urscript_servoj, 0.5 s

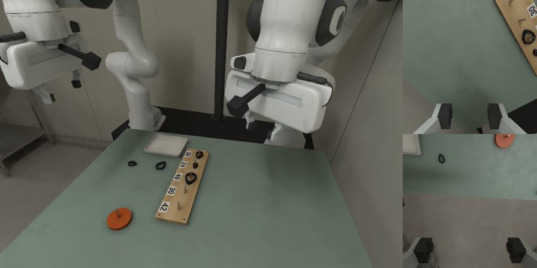R joints 2 -7 15 115 2 72 97, 558 -199 1153, 0 0 -100, 99 15 0, 80. L joints 57 -27 -40 137 -18 58 -184, 506 251 1096, 11 -6 -99, -52 -85 -1, 38. Camera 904 251 1327, -80 -27 -54, -31 95 -1
servoj([0.0376, -0.1276, 0.2595, 1.9988, 0.0373, 1.2630, 1.7013]) # right
rq_move(0) # right
servoj([0.9868, -0.4626, -0.6946, 2.3982, -0.3217, 1.0059, -3.2070]) # left
rq_move(134) # left

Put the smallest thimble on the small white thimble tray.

servoj([0.0382, -0.1268, 0.2604, 1.9975, 0.0366, 1.2635, 1.7030]) # right
servoj([0.9805, -0.4941, -0.6355, 2.4982, -0.3377, 0.8919, -3.0976]) # left
